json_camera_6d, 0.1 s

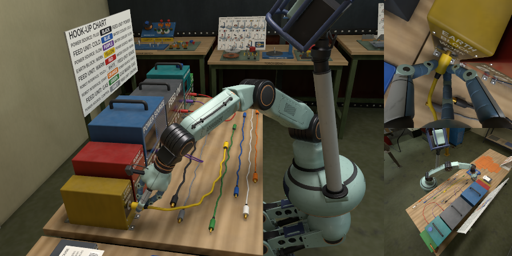R -154 232 982, -45 79 42, 20 -37 91, 11, tips 0 -30 145, 4 1 147, -5 1 147. Base. Camera 719, -5 -89 -46
{"arm": {"position": [-0.154, 0.232, 0.982], "rotation": [-0.870, -0.493, -0.011, 0.199, -0.370, 0.908], "gripper": 0.011, "thumb": [0.000, -0.030, 0.145], "index": [0.004, 0.001, 0.147], "middle": [-0.005, 0.001, 0.147]}, "base": [0.000, 0.000, 0.000]}

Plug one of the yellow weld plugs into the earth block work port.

{"arm": {"position": [-0.159, 0.231, 0.983], "rotation": [-0.869, -0.495, -0.009, 0.201, -0.369, 0.907], "gripper": 0.032, "thumb": [0.000, -0.002, 0.133], "index": [-0.031, -0.018, 0.113], "middle": [0.029, -0.017, 0.113]}, "base": [0.000, 0.000, 0.000]}
